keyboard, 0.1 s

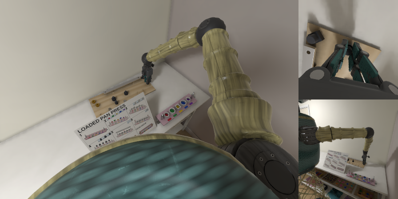R -14 804 786, 0 100 0, 60 0 -80, 14. Base. Head -20 54. Camera 853, 0 81 58, 100 0 0

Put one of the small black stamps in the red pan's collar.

> d3 r7 s6 x5
